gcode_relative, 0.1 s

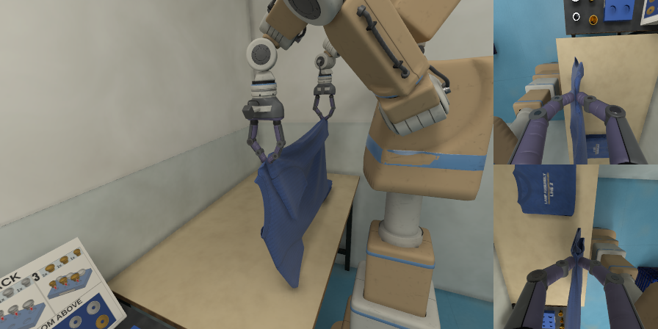R 326 -313 505, 2 0 -100, -100 -1 -2, 1, tips 0 -7 146, 0 11 147. L 320 314 505, 2 0 -100, 100 1 2, 1, tips 0 9 146, 0 -9 147. Base. Camera 54 862 692, 49 -82 -31, -87 -49 -9

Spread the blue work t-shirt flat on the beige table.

T1 G91 G1 X8.9 Y0.0 Z-5.7 A-0.2 B-0.7 C0.0 S0.0
T2 G91 G1 X8.9 Y-0.1 Z-5.8 A0.0 B-0.5 C0.0 S0.0
